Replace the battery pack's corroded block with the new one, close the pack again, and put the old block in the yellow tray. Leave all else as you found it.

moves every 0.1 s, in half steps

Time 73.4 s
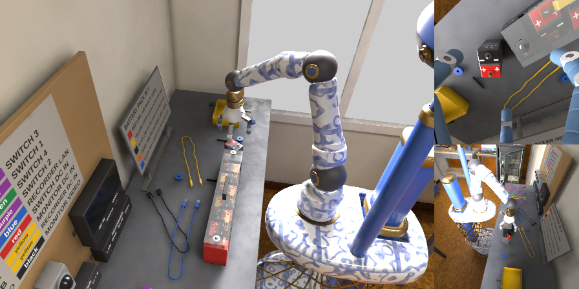C542 R520722503500600501404500472122t500432646i560534647m441534647e577620460

R489490392498524500500
R493488389498524500500
R495488389498522500500
R499490390498522500500
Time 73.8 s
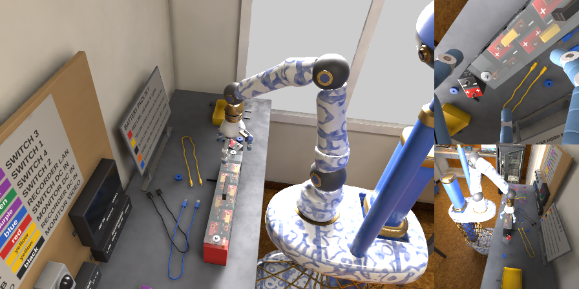C542 R519720479500600501401500489122t500432646i560534647m441534647e581615446

R501490392498524498500
R505490391498524498500
R508490393498522500500
R509492398498520500500
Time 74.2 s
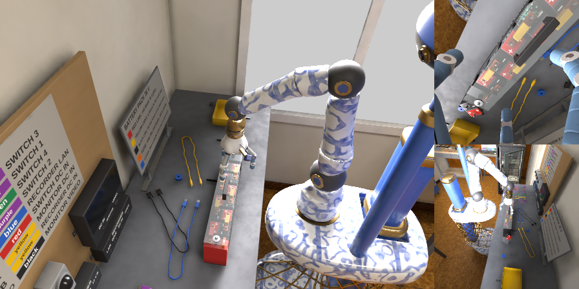C542 R520718455500600500400500507122t500432646i560534647m441534647e587613433

R506502426498516500500
R504512456498510500500
R500510480
hold
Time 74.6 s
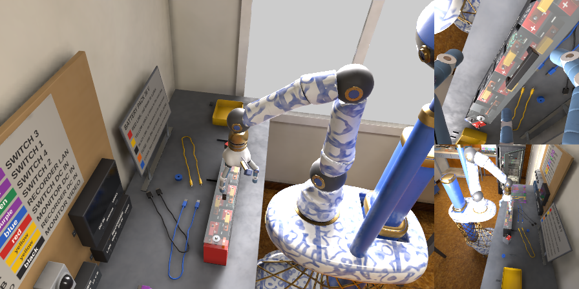C542 R521719444500600500401500515122t500432646i560534647m441534647e589613429

R500500500
hold
R500502500
R500514500
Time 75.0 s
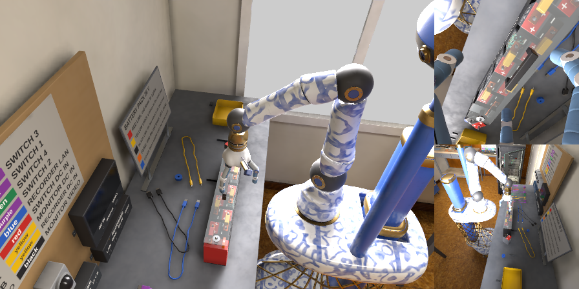C542 R521719444500600500401500515122t500432646i560534647m441534647e589613429

R500526502
R500540502500502500500
R500546500
R500540500
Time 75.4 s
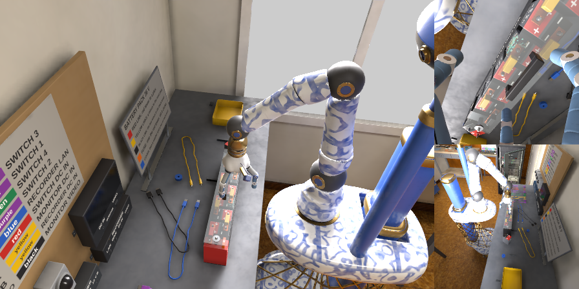C542 R521727444500600500401500516122t500432646i560534647m441534647e584614434

R500528500
R500514500
hold
R500500500
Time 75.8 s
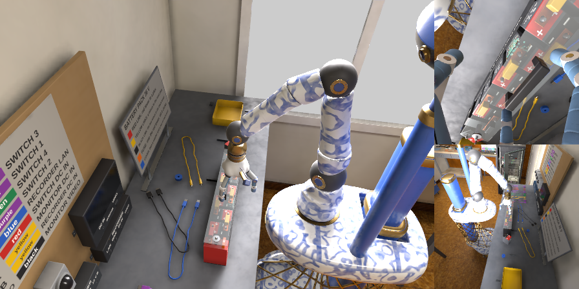C542 R521731444500600500401500516122t500432646i560534647m441534647e582614436

hold
Rt500501500i493496500m506496500
Ri486492502m514492502
Ri486492501
Ri486492500m514492500
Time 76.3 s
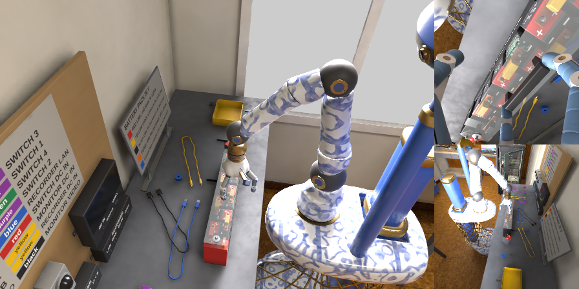C542 R521731444500600500401500516107t500432646i551529648m450529648e582614436

Ri486493500m514492500
Rm514494500
Ri486496500m513496500
R502500500
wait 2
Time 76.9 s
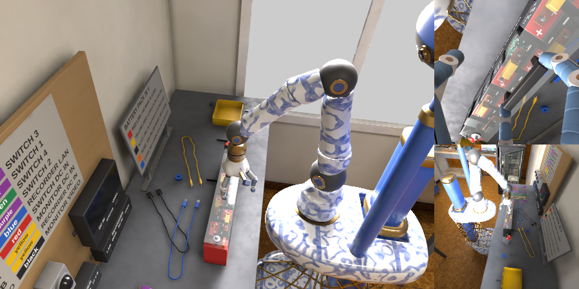C542 R521731444500600500401500516104t500432646i550526648m450526648e582614436

R496494501
R492486502
R494474501
R498464500
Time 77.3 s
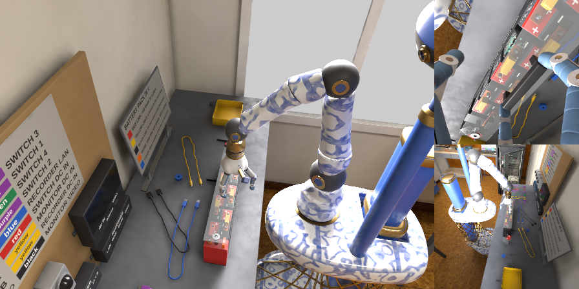C542 R520727444500600500401500516104t500432646i549525648m450525648e583614436

R500456500
R498458500
R498474500
R500490500
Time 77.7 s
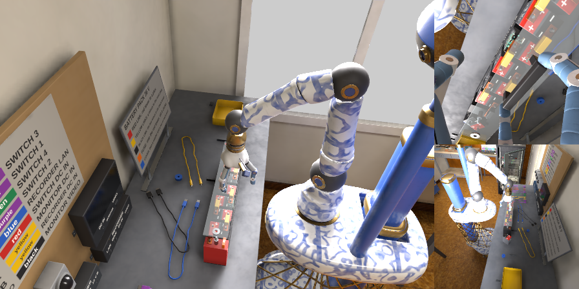C542 R520720444500600500401500516104t500432646i549525648m450525648e587613431

hold
hold
R501492518
R502486540
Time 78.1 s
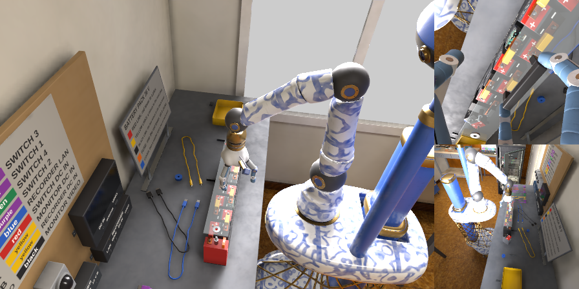C542 R520719447500600500401500516104t500432646i549525648m450525648e587613431

R503488569
R506494593
R508498604
R513498608
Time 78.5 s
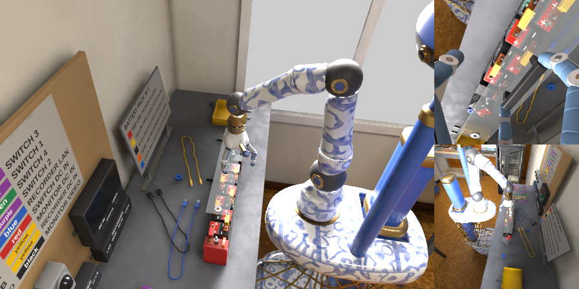C542 R521718467500600499401500516104t500432646i549525648m450525648e585614436

R517498609
R521500608e491508551
R524500605
R529498606
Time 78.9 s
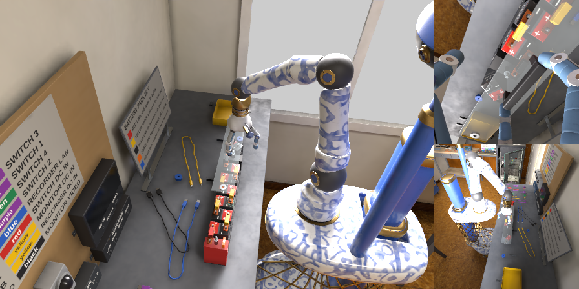C542 R526718490500600499401500516103t500432646i549525648m450525648e583615447

R534498603
R538498601
R543498598
R547500597
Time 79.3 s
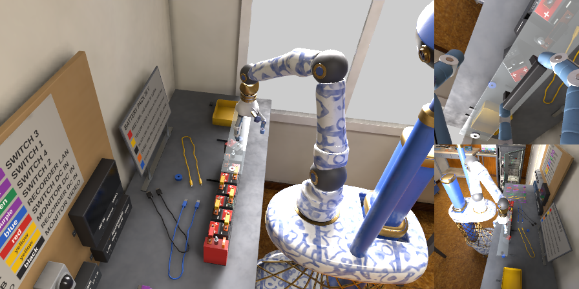C542 R535718512500600499401500516103t500432646i549525648m450525648e583618457

R551500596
R555498595
R558498591
R561500586e520522549
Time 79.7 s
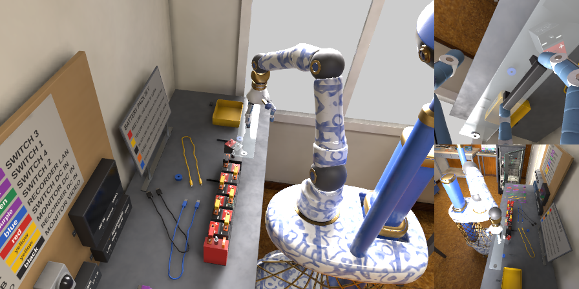C542 R547718533500600499401500516103t500432646i549525648m450525648e584622468

R565502583
R567510581
R556536567
R544566550
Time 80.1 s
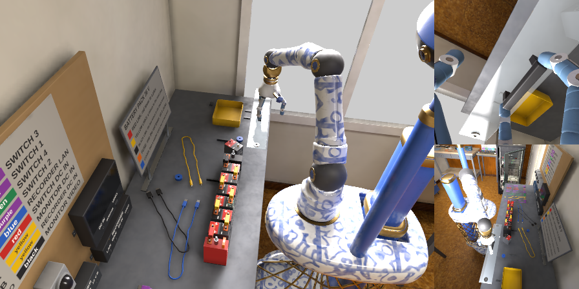C542 R560724549500600499401500516103t500432646i549525648m450525648e588628479

R528590527
R510600510
R500604500
R497602496
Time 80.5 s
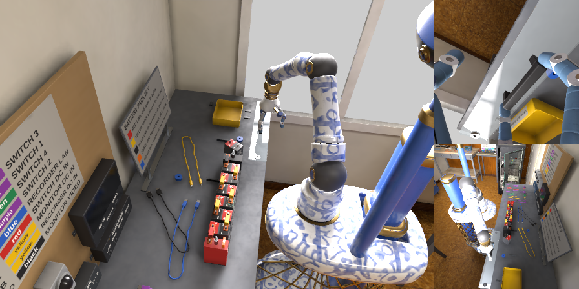C542 R563746552500600500401500516103t500432646i549525648m450525648e588636489

R499590496
R500576498
R498558498
R498542498
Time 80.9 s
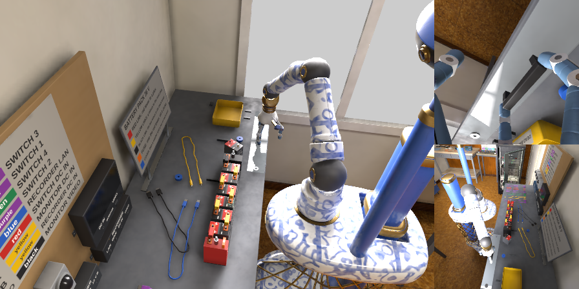C542 R562762552500600500401500516103t500432646i549525648m450525648e586644496

R500520498
hold
R502504500
R502504500500500498500
hold
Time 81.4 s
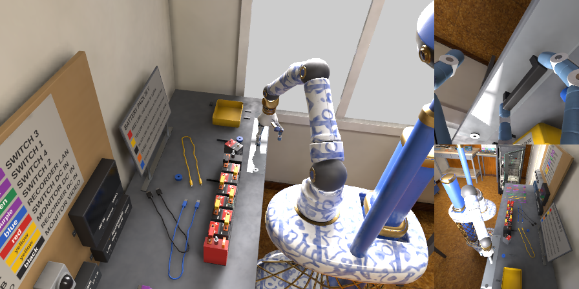C542 R562763552499600501401499516103t500432646i549525648m450525648e586645497

hold
Ri490498500m510498500
R502504500500500500500i497499500m503499500
Rt500499500i501500500m499500500
Rt500498500i501501500m499501500
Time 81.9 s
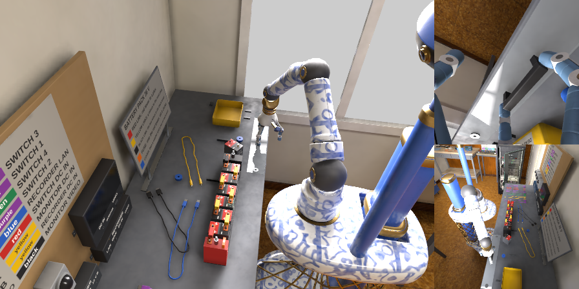C542 R563763552499600501401499516105t500432646i551525648m450525648e586645497

R500502498t500497499i501501500m498501500
R500498498500500498500t500497499i501501500m498502500
R500496500t500496500i506505500m495504500
R500492500t500499501i508507500m493507500
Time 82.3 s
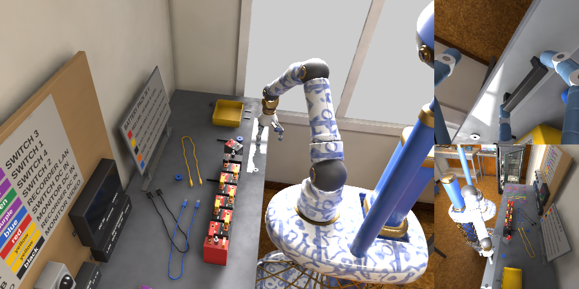C542 R563763552500600500401500516111t500428646i553527648m447527648e586645497

R500482500t500501501i506507499m494506499
R500474500t500503501i503504499m496505499
R500472500t500502500i502502499m498503499
R500476500i501501500
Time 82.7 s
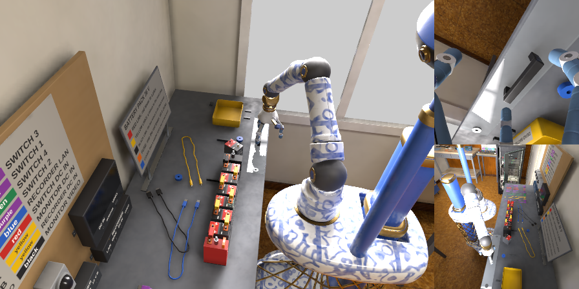C542 R563759552500600501401500516122t500430647i559533647m441533647e586643495

R500484500t500501500i501501500
hold
hold
hold
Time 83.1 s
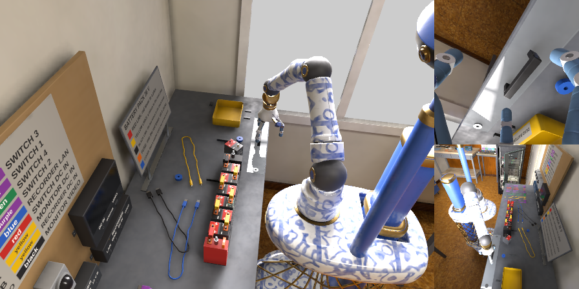C542 R563757552500600500401500516122t500431647i560534647m440534647e586642494

R496484489t500506500i496498500m504498500
R489466474t500512500i491495500m508495500e506474477
R478456449t500511500i490495500m509495500
R470452428t500508500i490495500m509495500
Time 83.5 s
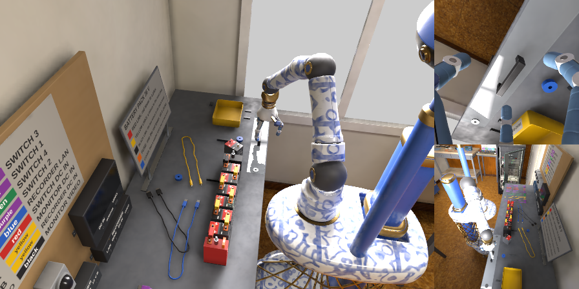C542 R559749544500600501401500516102t500442647i551530647m448530647e587636489

R463450415t500504500i490495500m509495500
R463450412t500503500i490494500m509495500
R464450411t500505500i490494500m510495500
R464448411t500507500i490494500m510494500
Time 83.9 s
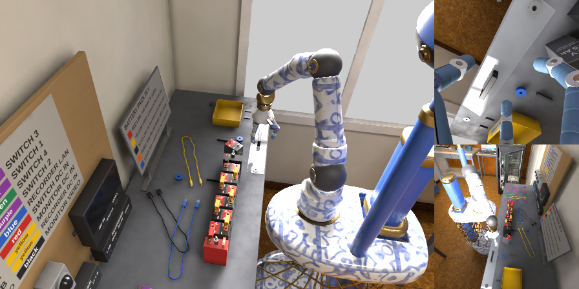C542 R552739525500600501401500516082t500447647i540523647m459524647e585625473

R463450412t500508500i490494500m510494500
R460452410t500509500i489494500m511494500
R462454410t500512500i489494500m511494500
R462458408t500512500i489494500m511493500
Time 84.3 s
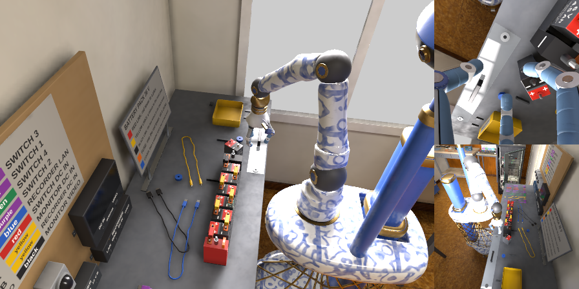C542 R544728505500600501401500516055t500460647i527516647m471517647e584617456

R459468406t500512500i495497500m505497500
R457480402t500513500i496497500m505497500
R457492402t500503499i495497498m506497498
R459500402t500508497i486492494m515491494
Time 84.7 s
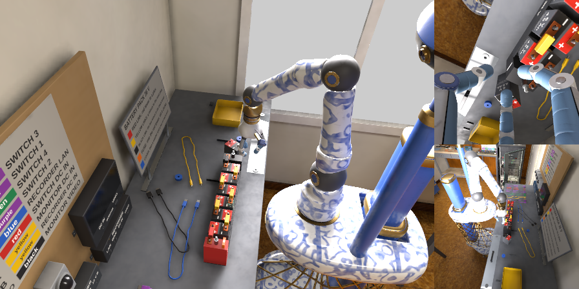C542 R535725484501600501401500516036t500471646i521512646m479512646e585614443

R459504402t500502500i499499500m502499500
R456504400t500509498i493496497m507496497
R456506400t500498502i506504503m493504503
R458508400t500500501i505503502
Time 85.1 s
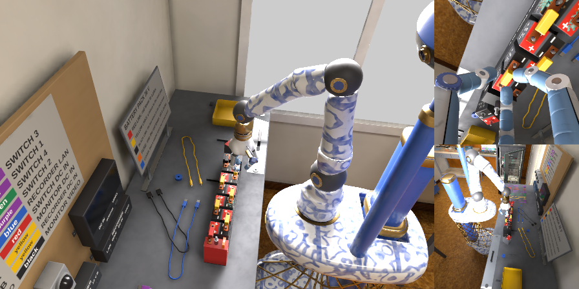C542 R526726463501600501401501516027t500476646i517510645m483510645e585614437

R459508402498498502500
R460510410
R471514434
R482518459
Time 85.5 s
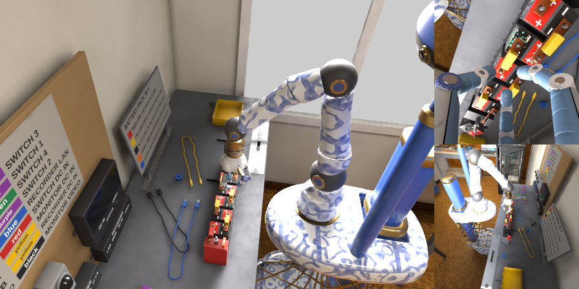C542 R519729446500600501401500515034t500475647i521512647m478512647e582614437

R491512483
R497504494
hold
R500500500
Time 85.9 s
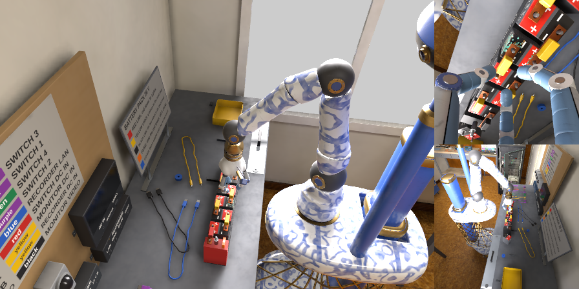C542 R519730445500600500401500515034t500475647i521512647m478512647e580614438

R500504500
R500520500
R500538498500502500500e474510534
R498544498
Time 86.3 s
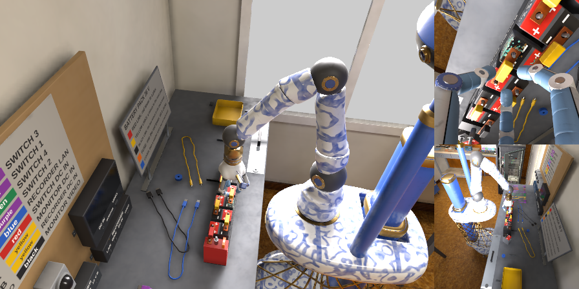C542 R518736444500600500401500516034t500475647i521512647m478513647e577615441

R498540500
R500524498500500500500
hold
hold
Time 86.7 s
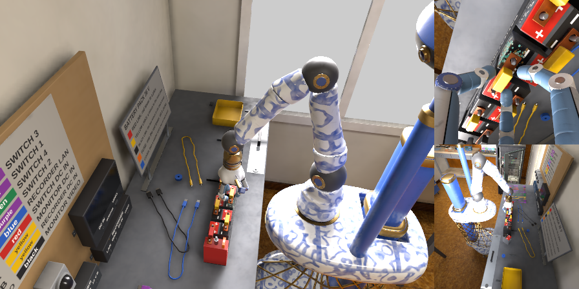C542 R518740444500600500401500516034t500475647i521512647m478513647e573617446

hold
Rt500503500i498498500m503498500
Rt500505500i496497500m505497500
Rt500505500i495497500m505497500
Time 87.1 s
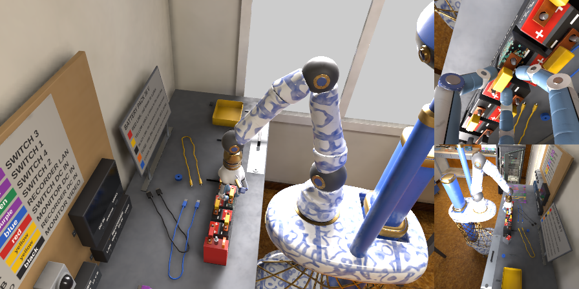C542 R518740444500600500401500516027t500479647i519510647m481511647e573617446

Rt500505500i495498500m505497500
Rt500505500i495498500m505497500
Rt500505500i495497500m505497500
Rt500501499i498499499m503498499
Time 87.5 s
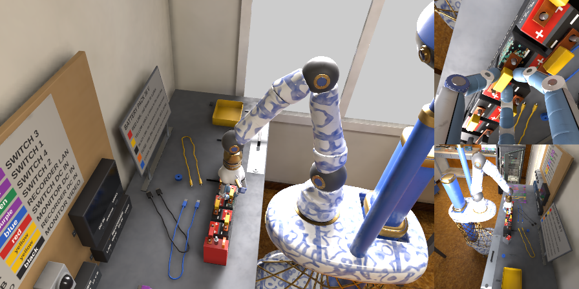C542 R518740444500600500401500516019t500482647i515509648m485509648e573617445

Rt500506497i493495496m508495496
Rt500511494i488492492m513491492
Rt500514493i485490491m514490491
Rt500514493i490491493m510491493
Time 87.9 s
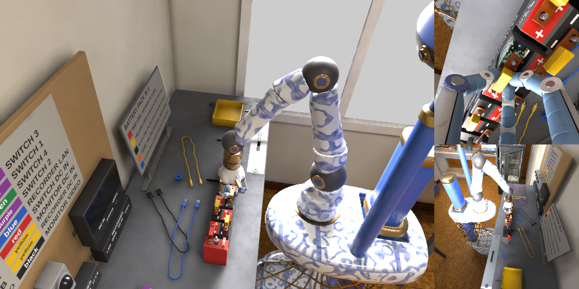C542 R518740444500600500401500516010t500483646i507508643m493507644e573617446

Rt500514494i491491494m510491493
hold
hold
R500480502
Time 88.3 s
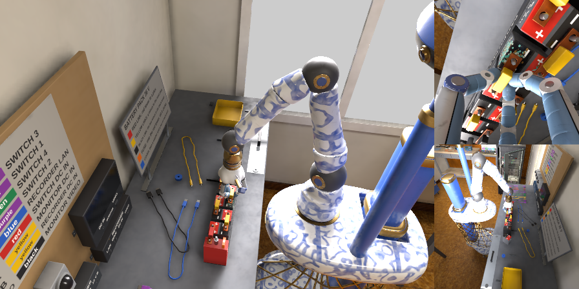C542 R518740444500600500401500516009t500483647i507507643m494508644e573617446

R500462500
R493452495
R480452490
R455462476
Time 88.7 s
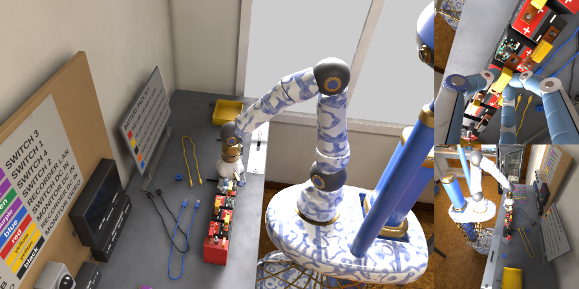C542 R515729443500600500401500516009t500483647i507507643m494507644e578615440

R432474462
R414490454
R409500450
R408510446
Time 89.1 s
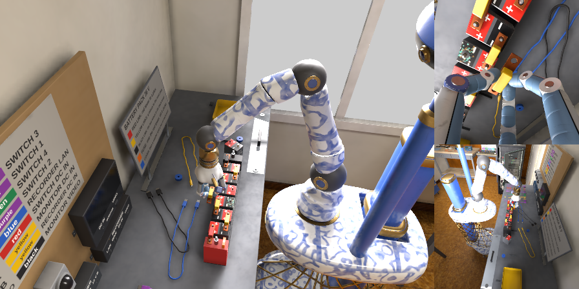C542 R497727432501600500401501516009t500483647i507507643m494507644e566619446

R408520446
R411534450500500502500
R416548453
R422558454
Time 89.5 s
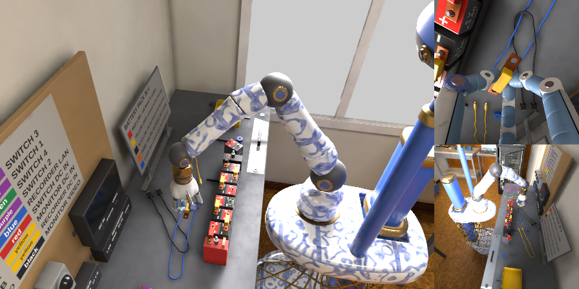C542 R478736421501600500401501516009t500483647i507507643m494507644e545631447

R425564458
R425568458
R427568457e428576477
R427566459e434580472
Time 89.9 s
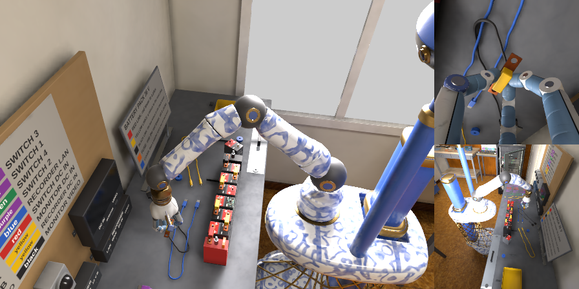C542 R462750412501600500401501517009t500483647i507507643m494507644e528646442

R429566459e441584467
R440562465e453576468
R454558474e464566472
R473550487e476548482
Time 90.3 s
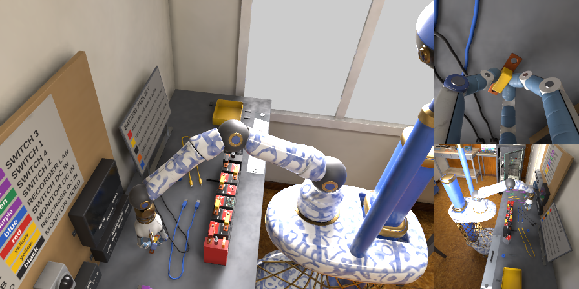C542 R450763405501600500401501517009t500483647i507507643m494507644e517663435

R489540496e488528492
R498522500e496510499
Re498502500
hold
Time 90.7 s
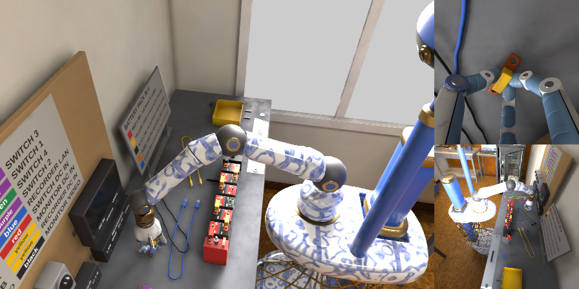C542 R450767405500600500401500517009t500483647i507507643m494507644e516667434

hold
R500500500
hold
hold
hold
